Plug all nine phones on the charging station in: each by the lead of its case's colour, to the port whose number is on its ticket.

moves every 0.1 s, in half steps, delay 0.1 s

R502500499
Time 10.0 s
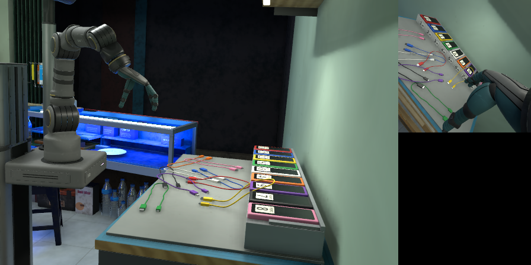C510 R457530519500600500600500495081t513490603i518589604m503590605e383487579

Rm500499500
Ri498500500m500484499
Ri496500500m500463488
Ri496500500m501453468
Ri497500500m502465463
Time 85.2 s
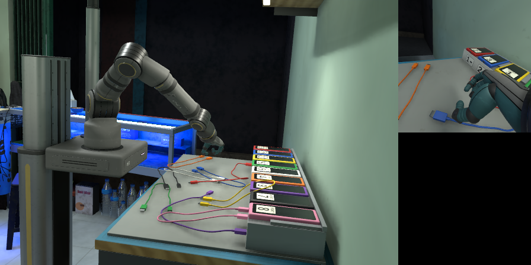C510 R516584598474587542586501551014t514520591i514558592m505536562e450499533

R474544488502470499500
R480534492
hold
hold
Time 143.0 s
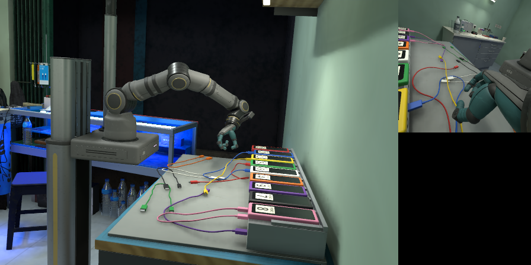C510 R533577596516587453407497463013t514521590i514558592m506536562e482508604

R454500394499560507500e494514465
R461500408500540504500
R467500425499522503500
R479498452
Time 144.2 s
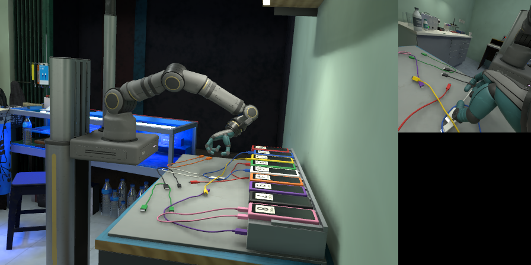C510 R522577569495586449400493498013t514521590i514558592m506536562e478509591

B501445500
B501442501
R500500500 B501444501
B500451500
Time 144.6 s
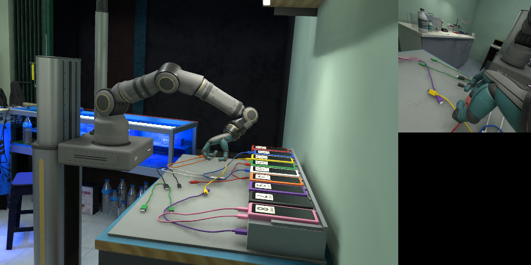C510 R517577543495586450400493498013t514521590i514558592m506536562e475509568

B500463500
B500479500
hold
hold
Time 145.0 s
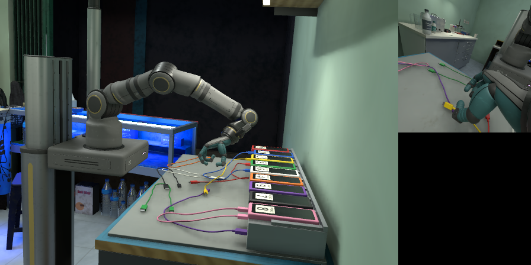C510 R516577535495586450400493498013t514521590i514558592m506536562e473509558

hold
hold
hold
hold
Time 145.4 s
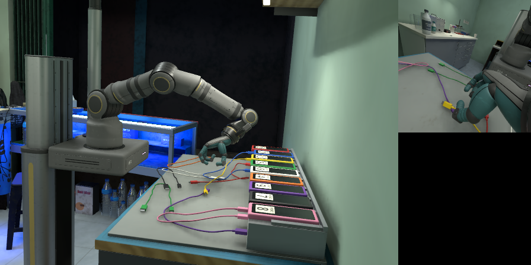C510 R516577536495586450400493498013t514521590i514558592m506536562e473509558

hold
R502524499500496504500t501504501i501495500
R505548497500494509500
R507564497501492511500t501504500
R507560497500492509500
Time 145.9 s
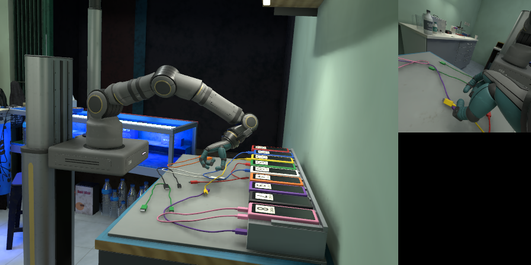C510 R517583535492586450401489496008t515524591i515553592m506536562e475514559

R504540498t500502500
R502518499499498503500t499499499i500497499
R499504498t499500500i500499500
Rt500500499i500498499
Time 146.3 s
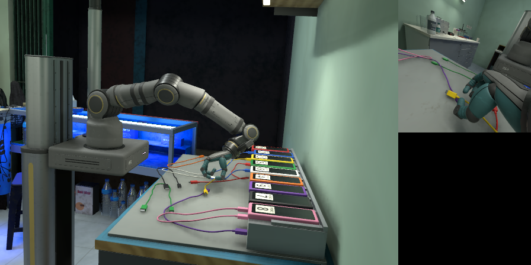C510 R517589535491586449401486494006t514525590i515551592m506536562e477519559

Rt501504498i501496498m500500498
R500502496t500501500i500501500m499500500
R503514479500502500500
R503530461500504500500m500500501
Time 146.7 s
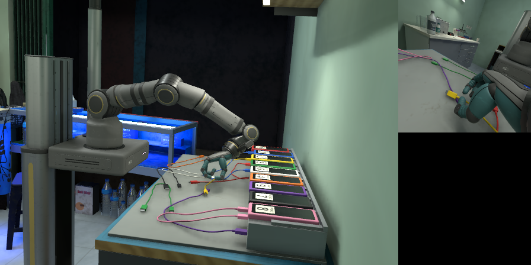C510 R517589534491586449401486494004t515527590i515551591m505536562e477519559

R503542459500506500500
R501544471
R499532485
R495514494
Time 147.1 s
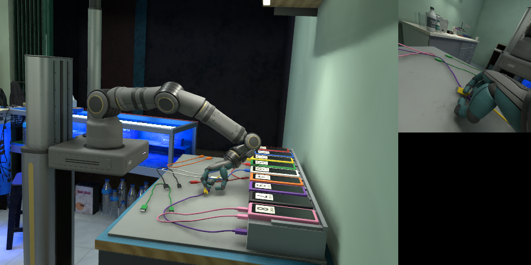C510 R518597528490586449401486497005t514527590i515552591m505536562e478526558

R492502497
R493500499
hold
R496500500
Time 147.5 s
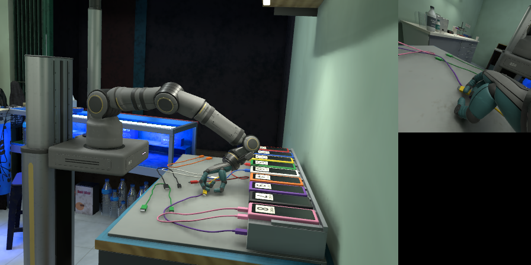C510 R516597528490586449401486496005t514527590i515552591m505536562e478525557

R495500498
R493500499
Ri499501501
R496500500
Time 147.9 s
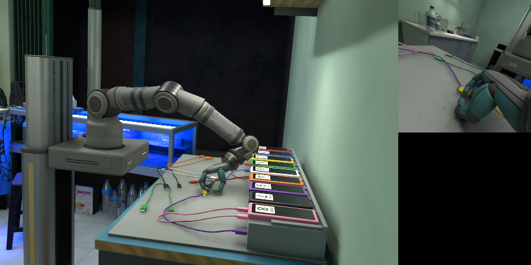C510 R516597528490586449401486496004t514527590i515551591m505536562e478524557

R496500500
R494502501
R494502501i499502501
R494502501
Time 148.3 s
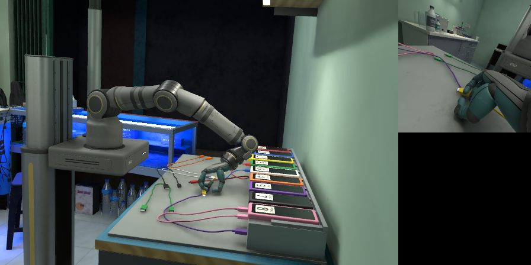C510 R515597528490586449401486496005t514527590i515551591m505536562e477524556

R496502500
R496504500i499503502
R495504498
R495504498
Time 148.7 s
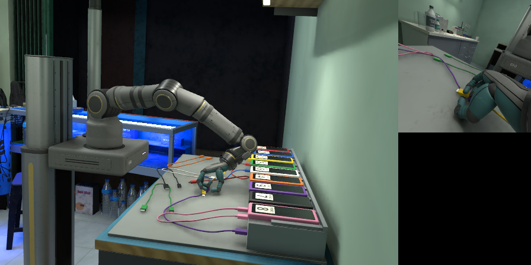C510 R514597528490586449401486497005t514527590i515551591m505536562e477523556

R493504499
hold
R496506500i499504503
R496506500
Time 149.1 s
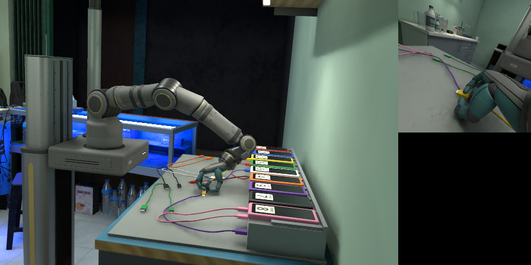C510 R513597528490586449401486497005t514527590i515551591m505536562e477522556

R494506501
R493506499
hold
R495508498i498505503
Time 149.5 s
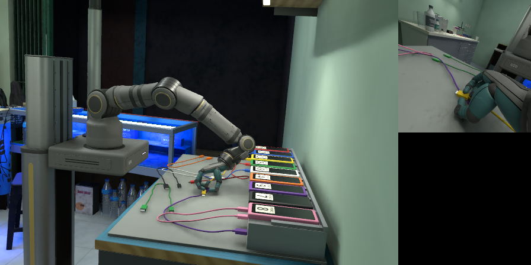C510 R512597528490586449401486497005t514527590i515551591m505536562e476521555

R496508500i498505504
R496510500i498505504
R496510500
R496510500i498506504
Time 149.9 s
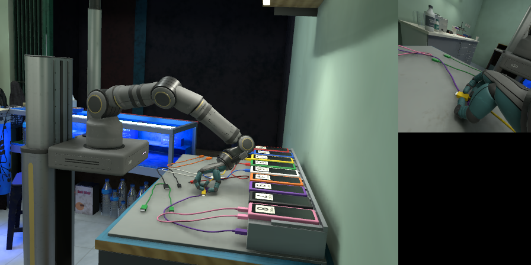C510 R512597528490586449401486497004t514527590i515551590m505536562e476521555

R494510501
R496512500i498507505
R496512500
R496506497i499500500
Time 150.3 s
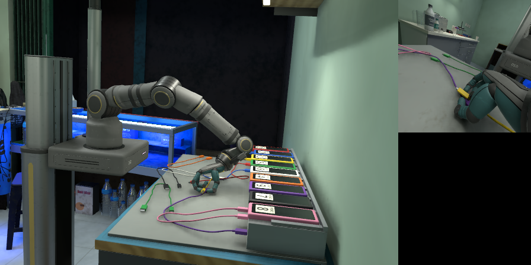C510 R511598528490586449401486497008t514527590i514557595m505536561e476521555

R495502498i501496497
R493502499i501495497
Rm500500502
hold
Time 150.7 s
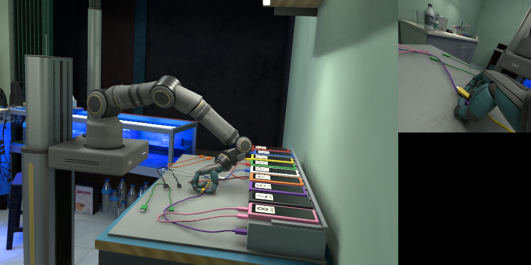C510 R510598528490586450401486496006t514526590i515553592m505536561e475520554

R499500498
Rm499501502
Rm499501502
hold
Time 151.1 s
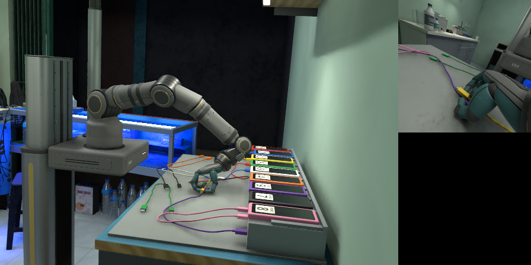C510 R510598528490586450401486496005t514527590i515553592m505537562e475520554

Rm500500502
hold
hold
hold
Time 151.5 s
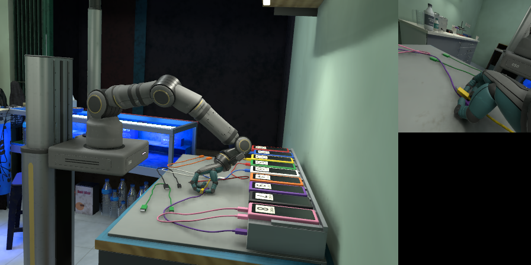C510 R510598528490586450401486496005t514527590i515553592m505536563e475520554

hold
hold
R499498498501506484500t500502500i500496499m500500501
R498496501500512471500t500504500i501494499m501500500
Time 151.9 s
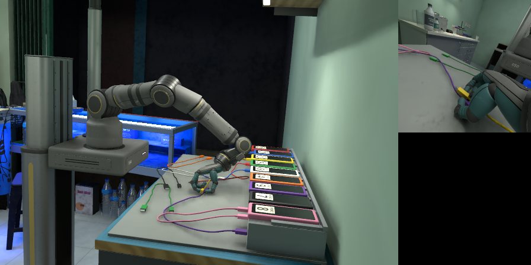C510 R510598528491586450401488497005t514527590i515552592m505536563e475519554

R498494501501512473500m500500499
R498494501t500503500i500495500m500500499
R503484501t500500499i500498499
R512474501500498500500t501503498i501496497m500500498
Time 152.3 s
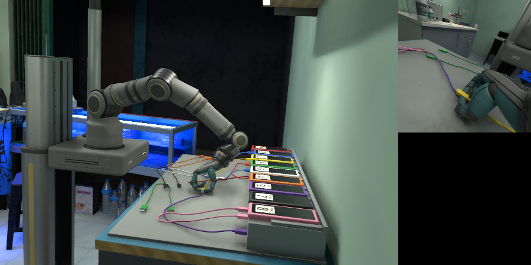C510 R510597528499587450400500502000t514529591i515548592m505536562e472514552

R535474508500490500500t501506496i501494495m500500497
R558486515500480500500
R573502518500474500500t501507497i501493497m500500497
R573514518500474500500i501494498
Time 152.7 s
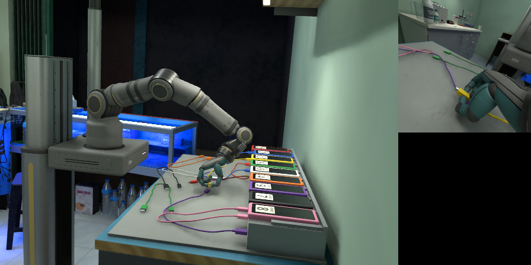C510 R518594530503587450400500493000t515530589i516546590m505536559e475516555

R550524512500482500500m500500497
R527530505i501494497
R509524500
Ri501493497m500500498
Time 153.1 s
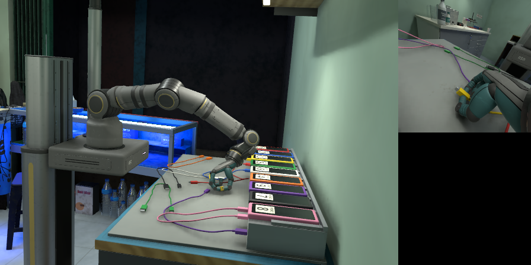C510 R525598532507587451401499485000t515530589i516546591m505536556e478523559

hold
hold
Rm500501498
Rt501505498i501495497
Rt500502499i500498499m500500501
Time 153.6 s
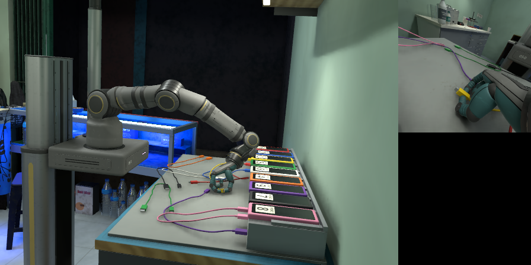C510 R525599532507587451401500485000t515530590i516546592m505537553e478524559

Rt500499500i500501500
Rt500499500i500501500m500499501
Rt500498500i500502500
Rt500498500i500502500
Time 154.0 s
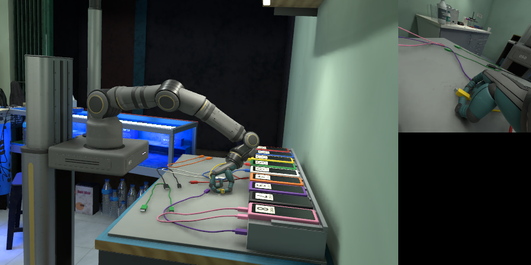C510 R525599532507587451401500485001t514529590i515548592m505536555e478524559

Rt500495500i499506499m500500501
Rm500500504
Rt500498501i499504500m500500505
Rm500500505
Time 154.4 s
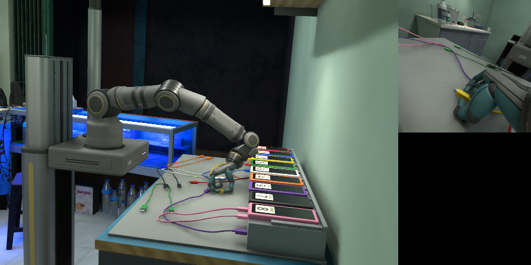C510 R525599532507587451401500485008t514524590i515554591m505536558e478524559

R500498500m500500504
R498486501
R495472503501498497500
R481458511502500490500
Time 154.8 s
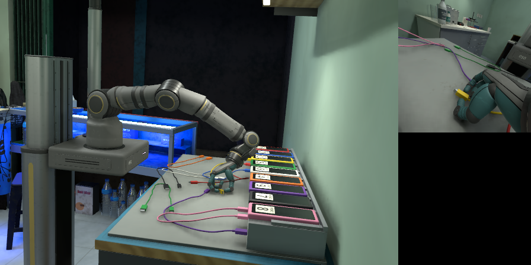C510 R525597532508587451401500485008t514525591i515554592m505536562e478522559

R467454520502500481500
R459458526503500479500
R461468525502500481500
R475480518
